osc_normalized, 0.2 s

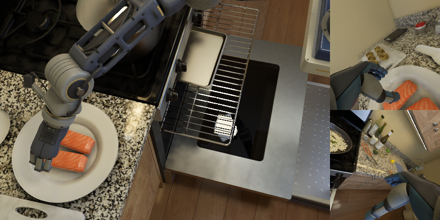R 453 -388 612, 0 0 -100, 74 -67 0, 81, tips 13 -10 103, 18 89 104, 3 90 105, -11 90 102. L 824 585 443, 30 -1 -95, -4 -100 0, 52, tips 13 -7 105, 17 -71 105, 3 -72 105, -10 -72 102. Camera 446 755 1179, 18 -41 -90, -96 -28 -6

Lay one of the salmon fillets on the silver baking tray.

[0.000, 0.000, 0.000, 0.000, 0.000, 0.000, -1.00, 0.000, 0.000, 0.000, 0.000, 0.000, 0.000, 0.000, 0.000, 0.000, 0.000, 0.000, 0.000, -0.011, -0.004, -0.063, 0.000, 0.002, 0.028, -0.29, 0.000, 0.000, 0.000, 0.000, 0.000, 0.000, 0.000, 0.000, 0.000, 0.000, 0.000, 0.000]
